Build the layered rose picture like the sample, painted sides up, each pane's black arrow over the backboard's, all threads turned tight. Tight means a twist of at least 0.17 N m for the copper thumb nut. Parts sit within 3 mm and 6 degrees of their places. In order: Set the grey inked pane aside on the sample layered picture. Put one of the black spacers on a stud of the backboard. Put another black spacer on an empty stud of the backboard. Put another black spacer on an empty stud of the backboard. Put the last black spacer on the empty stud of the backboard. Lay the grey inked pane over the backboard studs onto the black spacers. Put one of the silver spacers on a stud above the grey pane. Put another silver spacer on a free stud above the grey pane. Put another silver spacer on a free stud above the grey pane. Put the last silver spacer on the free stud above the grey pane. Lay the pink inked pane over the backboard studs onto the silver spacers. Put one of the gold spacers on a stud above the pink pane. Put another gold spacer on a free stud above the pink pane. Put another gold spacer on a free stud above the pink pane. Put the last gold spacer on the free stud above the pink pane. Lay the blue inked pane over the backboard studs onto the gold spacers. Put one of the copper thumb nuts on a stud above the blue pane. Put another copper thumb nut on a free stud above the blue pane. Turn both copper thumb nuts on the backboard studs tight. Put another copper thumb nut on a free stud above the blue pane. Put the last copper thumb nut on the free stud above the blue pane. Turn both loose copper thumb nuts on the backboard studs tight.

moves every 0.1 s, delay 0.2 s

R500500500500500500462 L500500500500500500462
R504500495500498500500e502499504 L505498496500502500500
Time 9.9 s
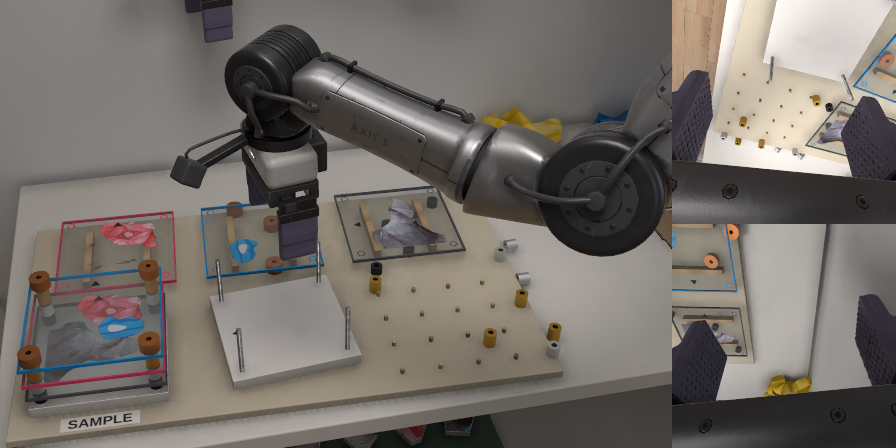C537 R453636552500600500463500593094e531607569 L483648450500600500463500593094e555609411

R510499487500496500500e505496509 L513496491500506500500
R519498476500491500500e507492518 L525493483500514500500
R527497465500485500500e505486525 L535489476500523500500
R533497458500479500500e503485524 L542487470500531500500
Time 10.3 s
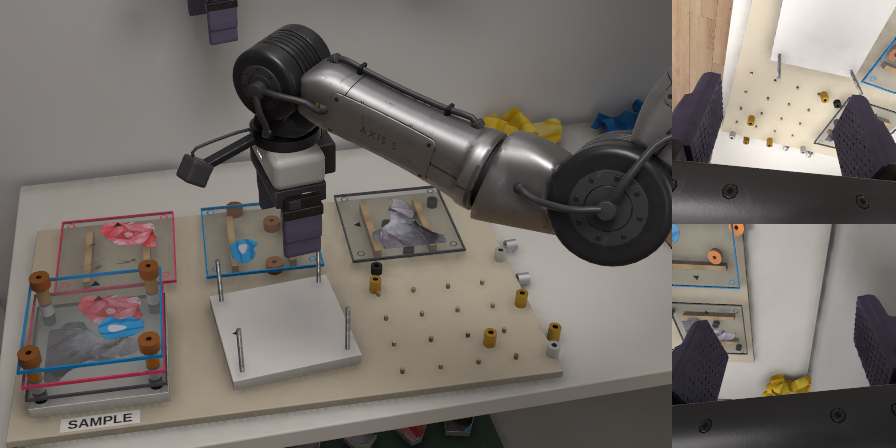C537 R456636549500600500460500591087e532606571 L487647447500600500469500595076e557609409

R500499500500500500500 L488504511500492500500
hold
hold
hold
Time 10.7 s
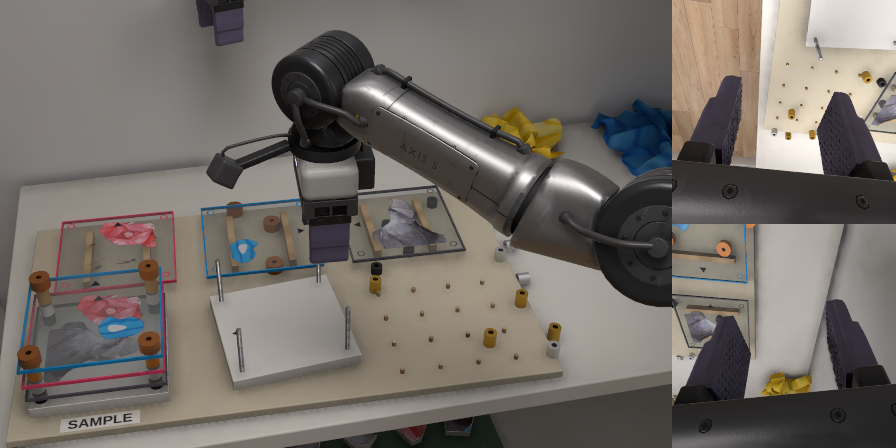C537 R459637545500600500456500590056e533605574 L491646444500600500477500597056e563611399

hold
R499499501e500502496
R499499500e502509485
Re504516474
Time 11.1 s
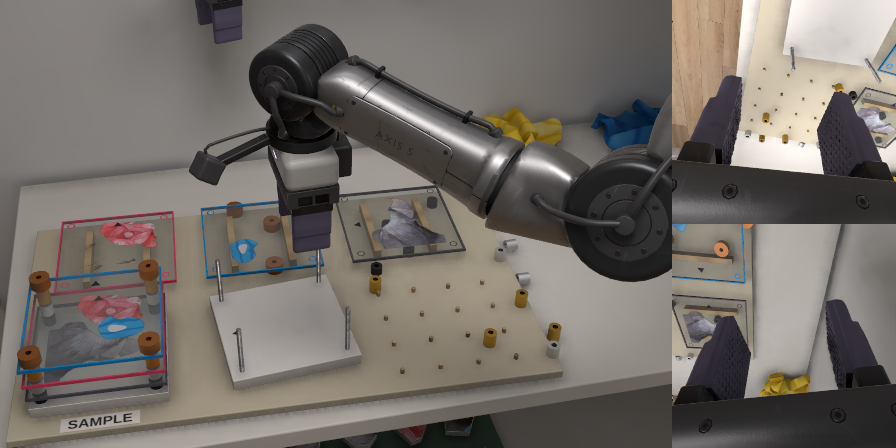C537 R458636546500600500457500590056e533605573 L489646446500600500474500597056e560611405

Re505518467
Re504517466
Re503515466
Re501511473
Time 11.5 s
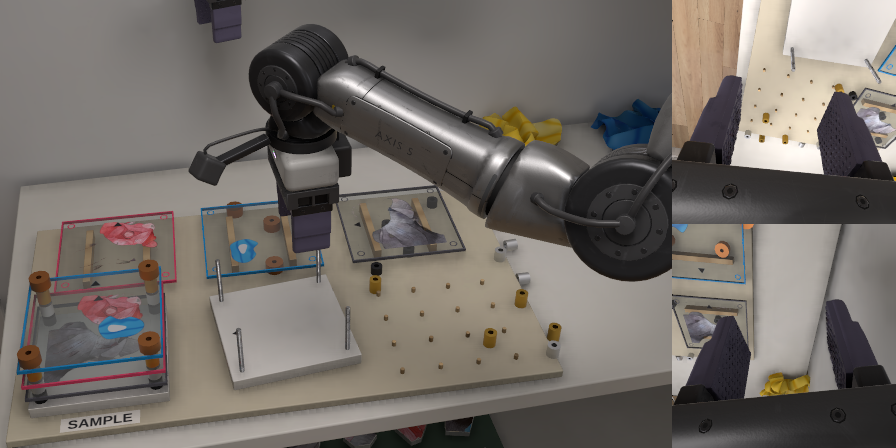C537 R458636546500600500457500590056e535610564 L489646446500600500474500597056e560611405

hold
hold
hold
Re500498507
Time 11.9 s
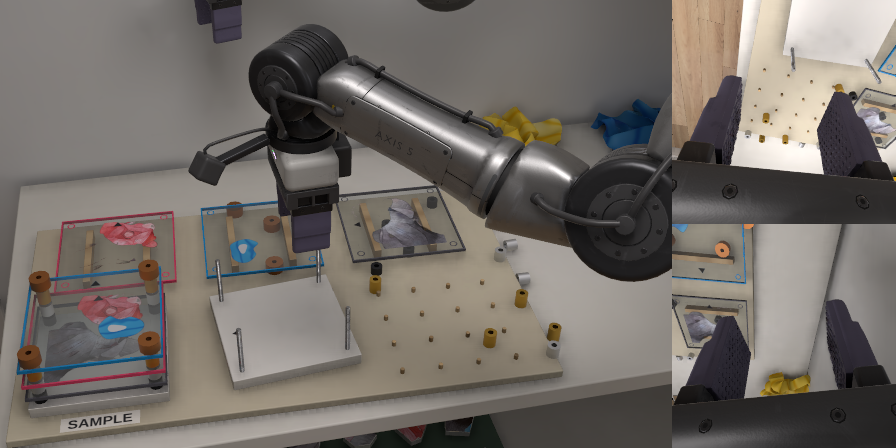C537 R458636546500600500457500590056e535615554 L489646446500600500474500597056e560611405

Re500492521
Re499487532
Re498483536
Re496481536
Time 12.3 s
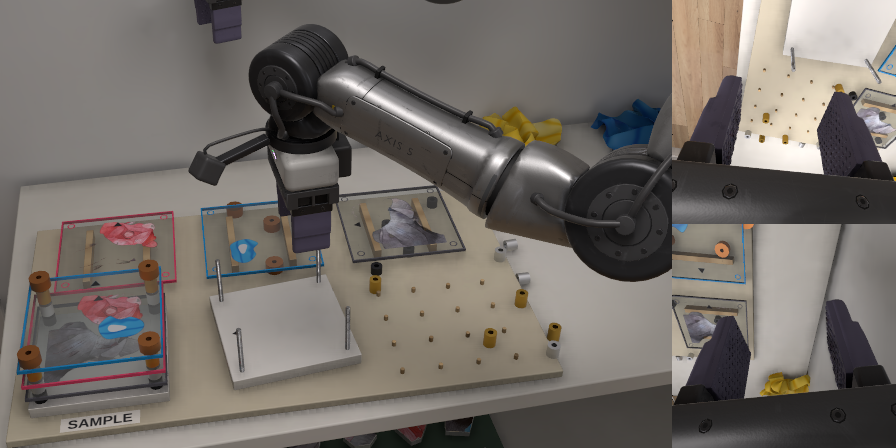C537 R458636546500600501457499590056e535613557 L489646446500600500474500597056e560611405

Re495479535
R500500500e493477534
Re492475533
R498499502 L499500503
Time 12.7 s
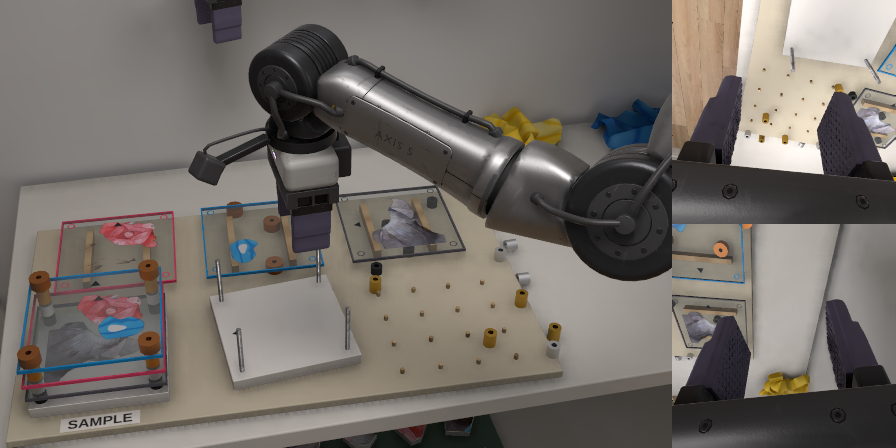C537 R458636546500600501457499590056e533606572 L489646446500600500474500597056e560611405

hold
hold
R500499501
hold
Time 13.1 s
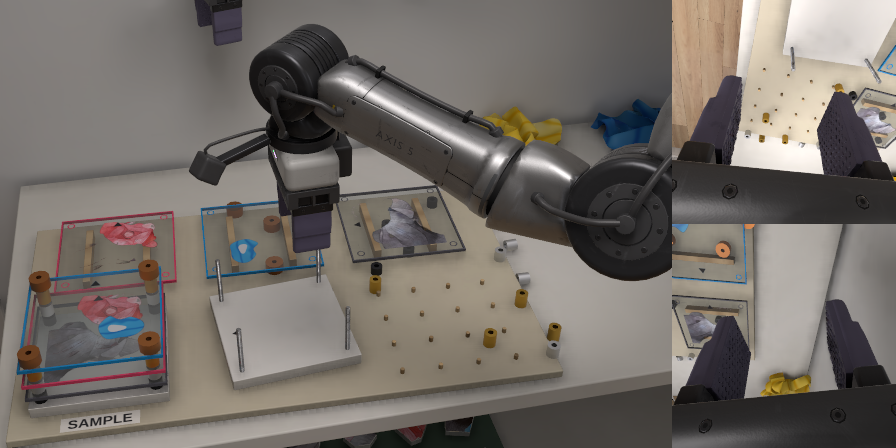C537 R458636545500600500457500590056e533605573 L489646446500600500474500597056e560610405

hold
Re501505493
R499499501e503510485
Re503512480
R500500499
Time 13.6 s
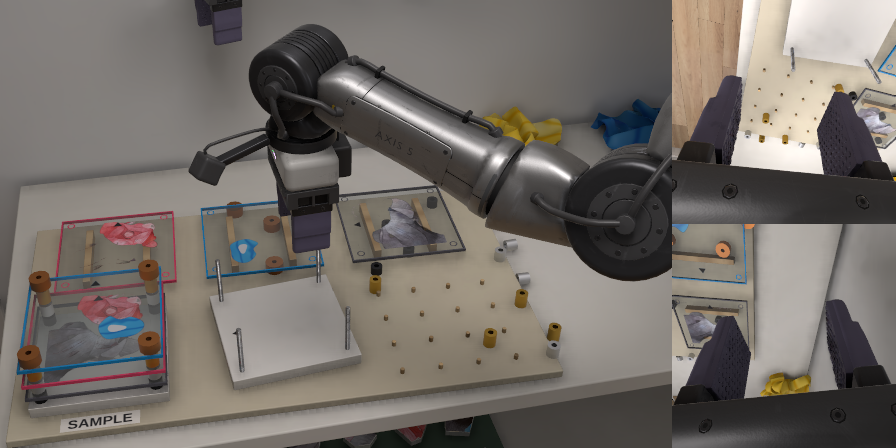C537 R458636546500600500457500590056e533605573 L489646446500600500474500597056e560611405

hold
hold
hold
hold
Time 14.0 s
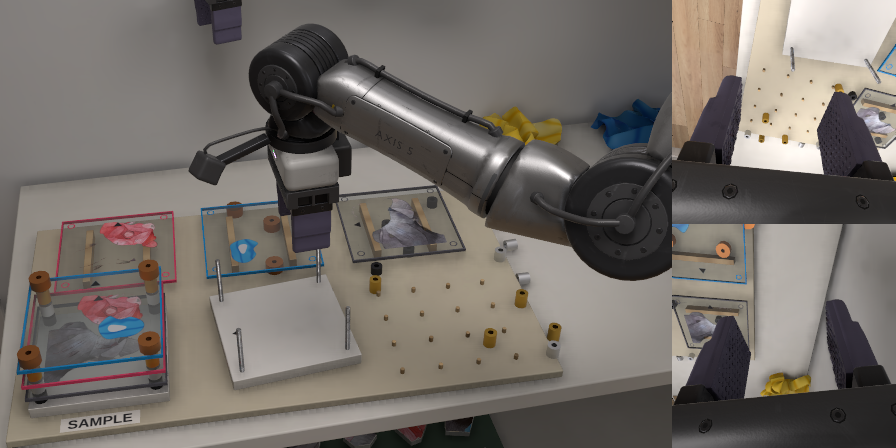C537 R458636546500600500457500590056e534608568 L489646446500600500474500597056e560610405

B502500504
B509498516
B518497533
B527495549
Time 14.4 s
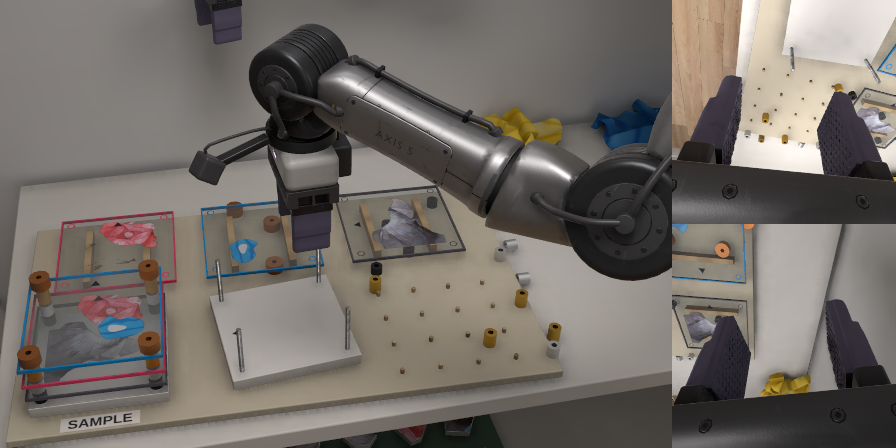C537 R458636545500600500456500590056e534608568 L489646446500600500474500596056e560610405

B533493561
B538490569
B540488574
B540485575
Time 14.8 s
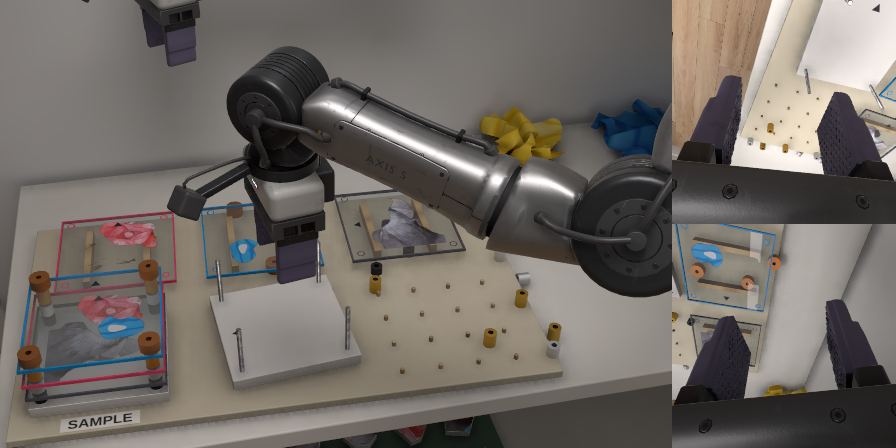C537 R440636526500600500446500584056e513608558 L484646431500600500462500593056e559610400

B536484571
B531485563
B524487551
B517490536
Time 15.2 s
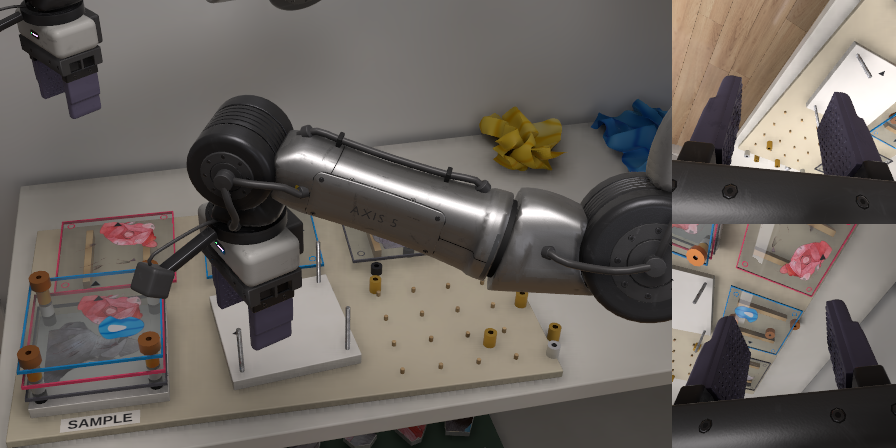C537 R415636492500600501429499571056e480608538 L478646408500600500444500583056e558610393

B509495519
hold
hold
hold
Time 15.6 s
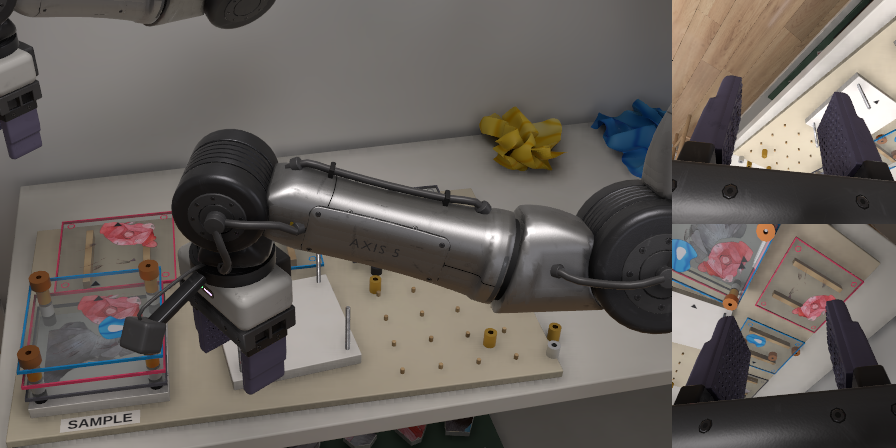C537 R405636473500600500422499562056e465608526 L477646396500600500435500576056e558610391

hold
hold
hold
R508499495e500498505 L509498499500501500500
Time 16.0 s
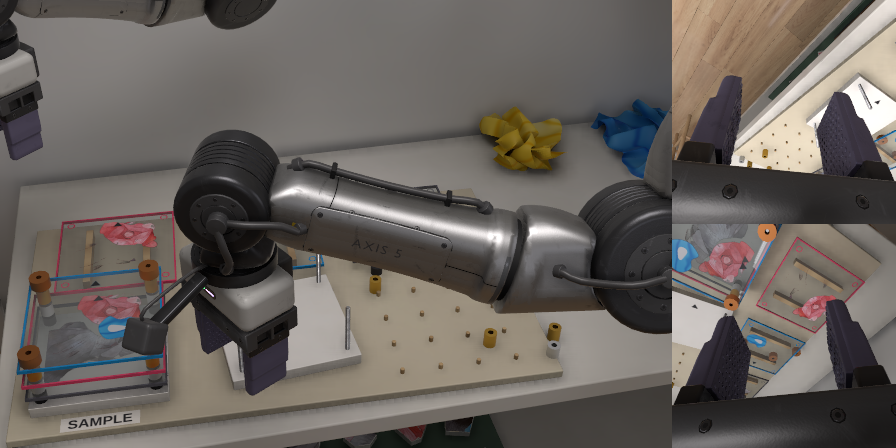C537 R406636473500600500422500563056e465608526 L477646397500600500435500576056e558610391

R518499489500499500500e499496510 L520497497500503500500
R531499482500497500500e496493514 L532495495500505500500
R539499476500496500500e492490515 L538495495500507500500
R545498472500495500500e488488513 L541493495500509500500
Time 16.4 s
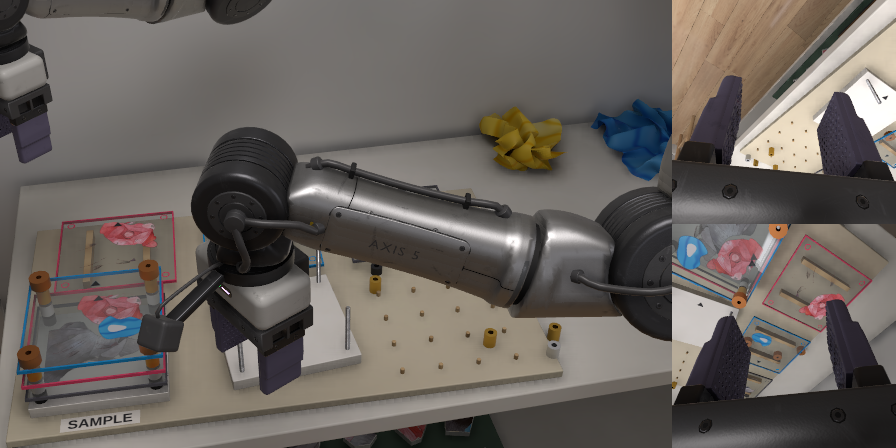C537 R410636470500600500421499562056e465608528 L482645396500600499437500578056e562611389

R548498471500494500500e485487508 L543493494500510499500
R548498471499494499500e484489501 L542493493500511499500
R548498471499493499500e486493494 L542493493500512499500
R548497470500493499500e489498486 L542493494500513500500
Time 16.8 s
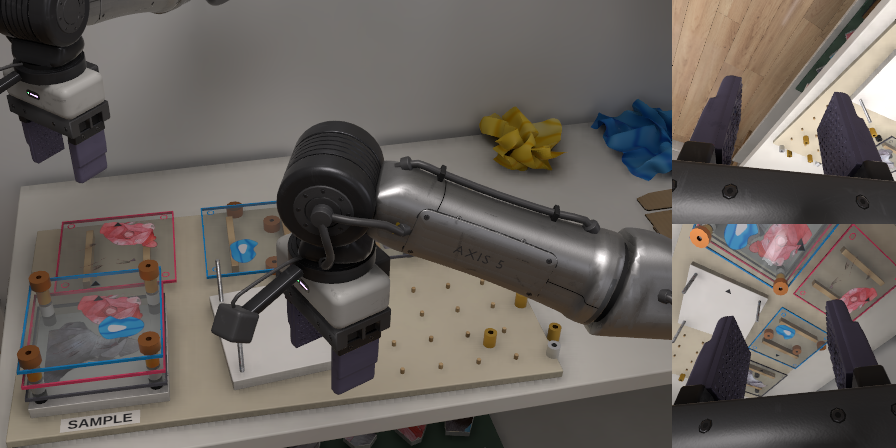C537 R431635457499600501416499555056e459602533 L501642393500600499449500586056e580614382

R549497470500493499500e489500480 L543493494500513500500
R548498470500492499500e494505476 L542493494501513500500
R547498471499492500500e493504473 L541493495501512499500
R548498470499492500500e490502469 L542493494500512499500
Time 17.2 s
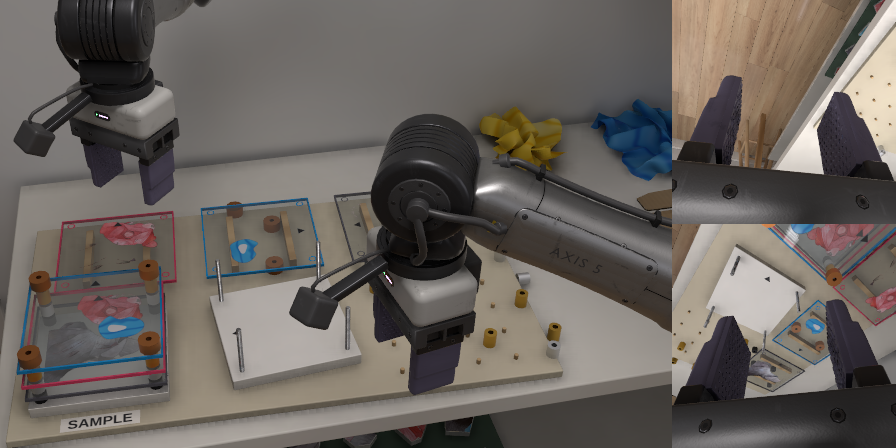C537 R448634447500600501412499547056e456602528 L516639391499600499463500593056e593612377

R547497471500492500500e489501465 L542493494500513499500
R547497471500492499500e490500459 L542493494500513500500
R548497471500492499500e493500457 L542493494500512500500
R547498471500492499500e495499454 L541493494500511500500
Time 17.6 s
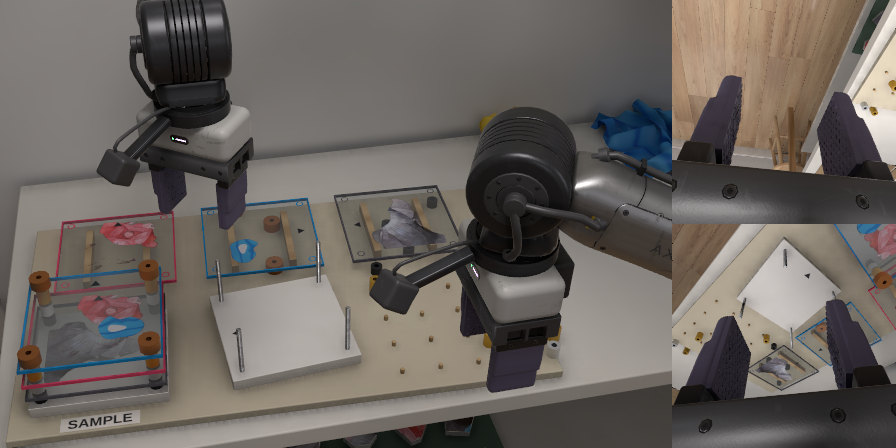C537 R467633435499600500407499537056e452603516 L533636388500600500481500598056e609607371

R548498471500492500500e495496449 L542493494500510500500
R547498471500493500500e496493447 L542493494500509500500
R547498471500493499500e501493446 L540493495500508499500
R547498471500493499500e508494446 L534494495501507499500
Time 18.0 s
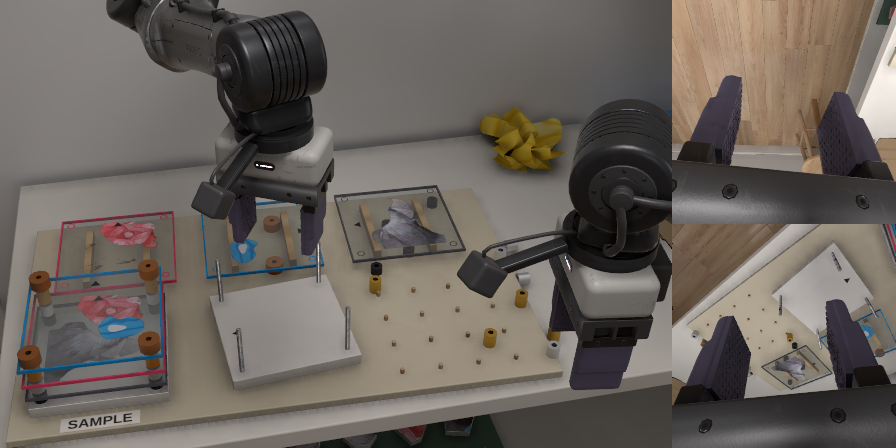C537 R487632423499600500404499526056e450602497 L551633386499600499496501600056e627598366

R547497471500494499500e512493446 L526495496
R546497472500495500500e517494449 L515498498500502500500
R543498474500496500500e517491451
R535498480500497500500e516493462 L500500500
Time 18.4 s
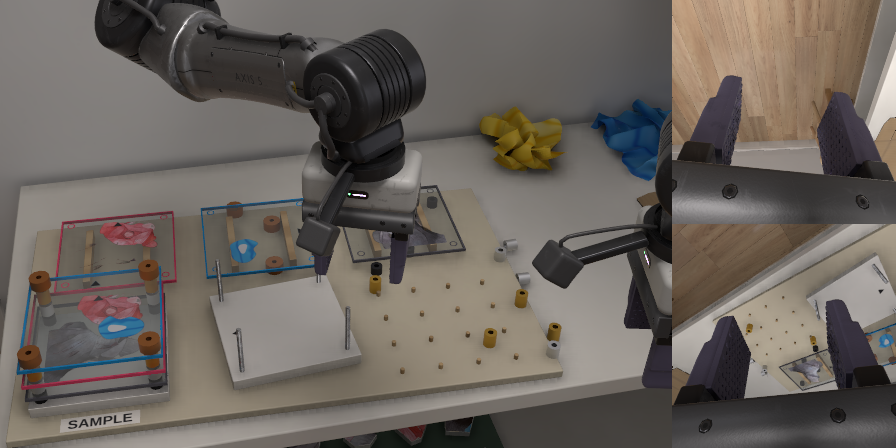C537 R508631410500600500401500517056e454599469 L564631384500600500505500600056e643584362

R524498485499498499500e514496476
R513499492
R505500497500499500500
hold
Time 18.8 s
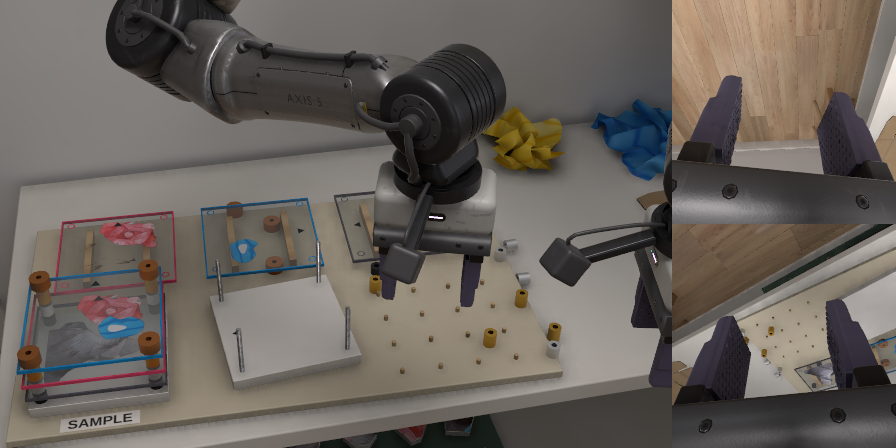C537 R519631403500600500401500514056e458597458 L564631384500600500505500600056e643584362

R500500500500500500500
hold
hold
hold
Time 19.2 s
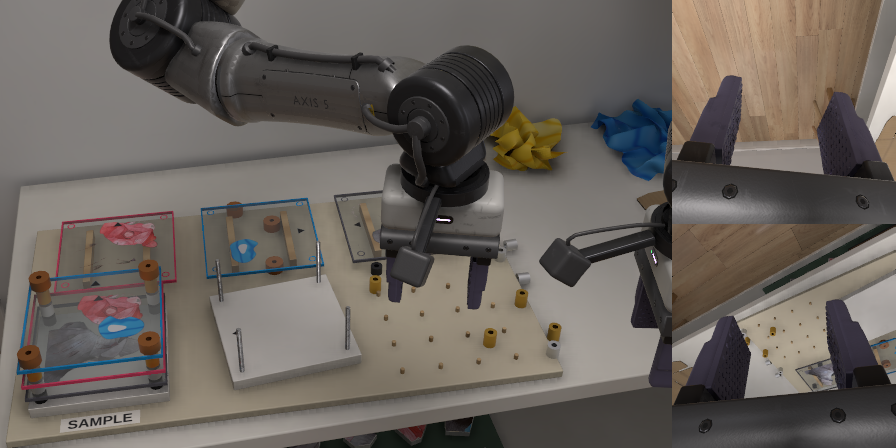C537 R519631403500600500401500513056e460597457 L564631384500600500505500600056e643584362

R499500501
hold
hold
hold
L500501500
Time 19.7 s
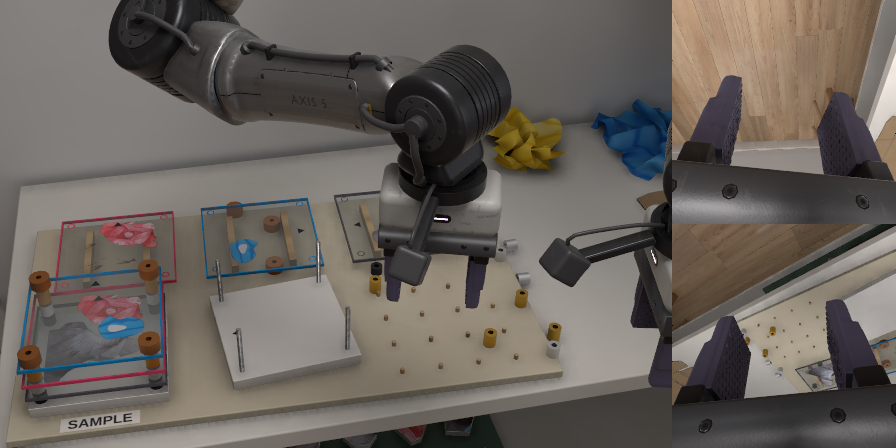C537 R519631403500600500401500514056e459597458 L564631384500600500505500600056e643584362

R500503500e500504500 L500504500e500504500
R500509500e500510500 L500509500e500509500
R500516500e500517500 L500516500e500516500
R500522500e500521500 L500522500e500521500
R500527500e500524501 L500527500e500524501
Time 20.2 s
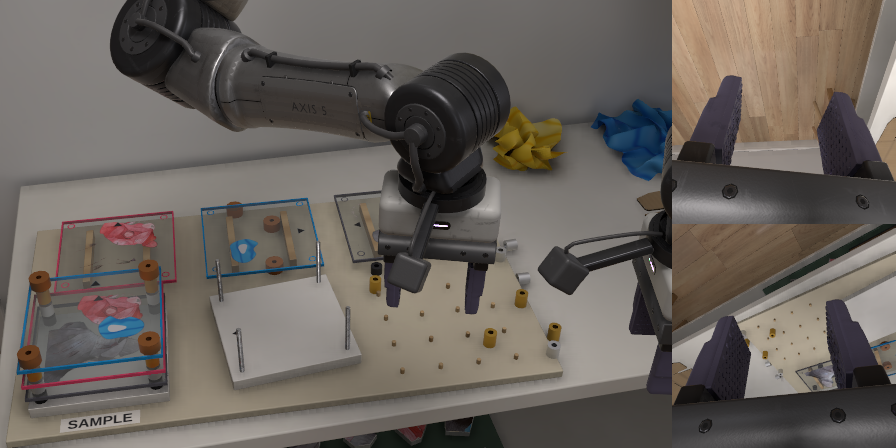C537 R519633403500600500401500514056e459599458 L564633384500600500505500600056e643586362

R500529500e501524501 L500528501e500524501
R500526500e500523501 L500525500e500523501
R500522500e500522500 L500522500e500522500
R500521500e500522500 L500521500e500522500
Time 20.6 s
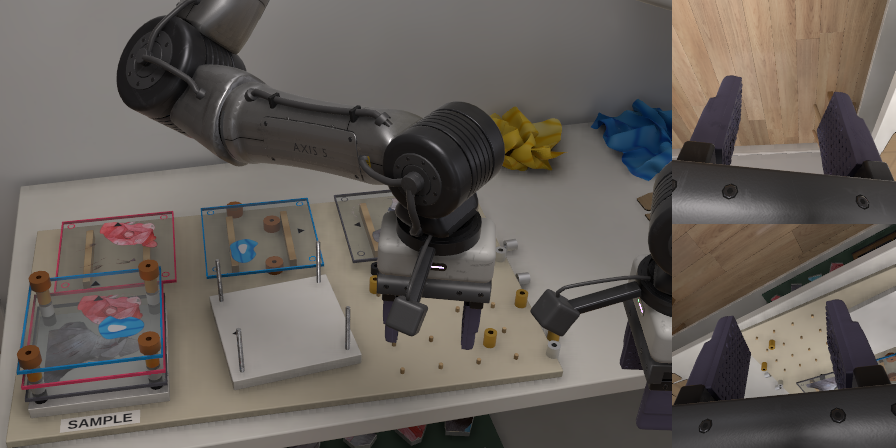C537 R519644403500600500401500514056e460608458 L564644384500600500505500600056e643595363

R500521500e500522500 L500521500e500522500
R500521500e500522500 L500521500e500522500
R500521500e500522500 L500521500e500522500
R500522500e500522500 L500522500e500522500
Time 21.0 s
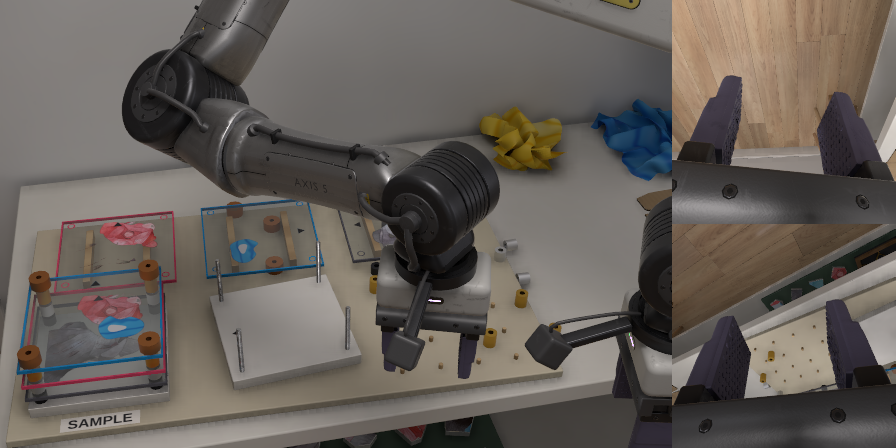C537 R519653403500600500401500514056e460617458 L564653384500600500505500600056e643604363

R500522500e500522500 L500522500e500522500
R500521500e500522500 L500521500e500522500
R500521500e500522500 L500521500e500521500
R500518500e499521499 L500518500e500520499
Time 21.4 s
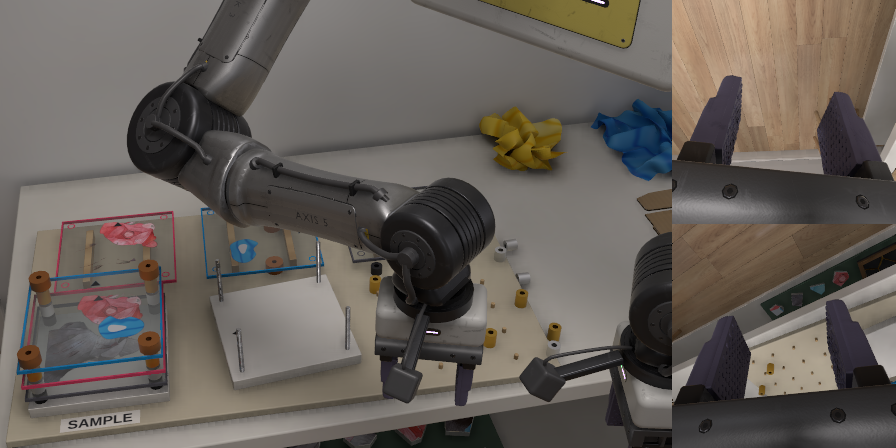C537 R519662403500600500401500514056e460626458 L564662384500600500505500600056e643613363

R500513500e499518498 L500513500e500518498
R500506500 L500506500
hold
hold
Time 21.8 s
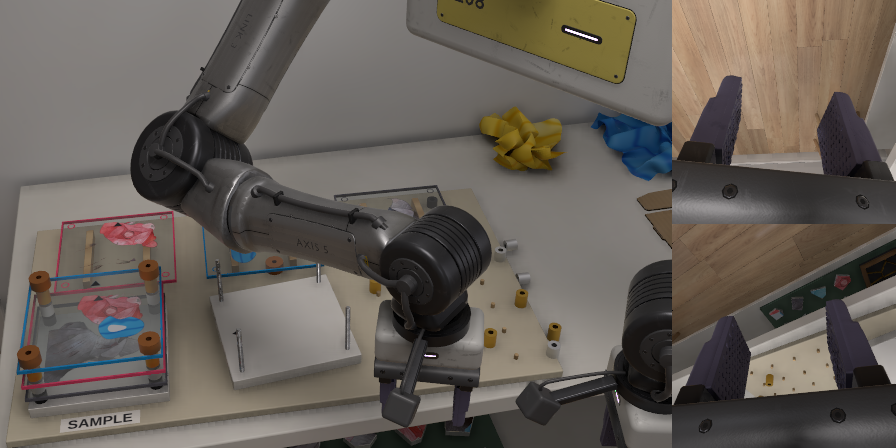C537 R519669403500600500401500514056e459634458 L564669384500600500505500600056e643621362

hold
L500501500
hold
B500499496
B500499488
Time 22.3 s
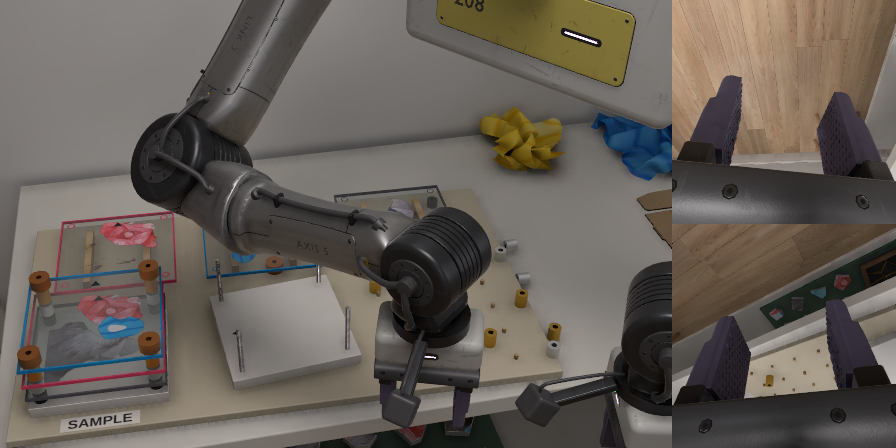C537 R519669403500600500401500514056e459635458 L564669384500600500505500600056e643622362

L499500501 B502499477
B503498467
B504497458
B506496449
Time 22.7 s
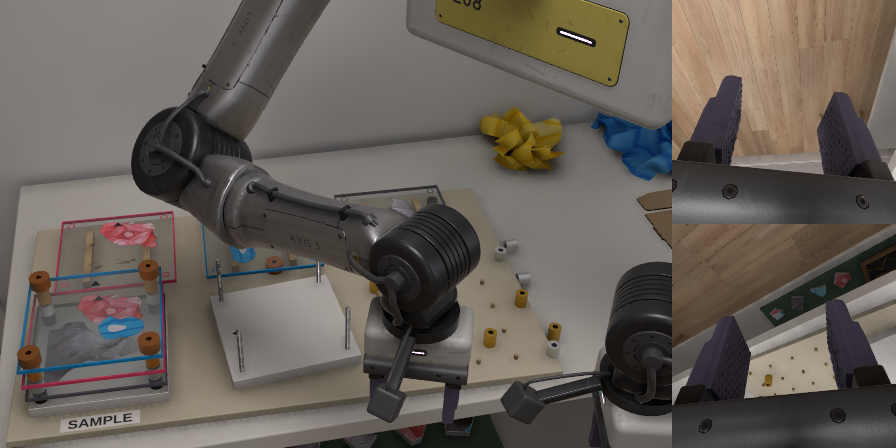C537 R516669405500600500402500518056e459635461 L560669384500600500509500600056e639622360

B507496441
B509495434
B510495428
B511495423
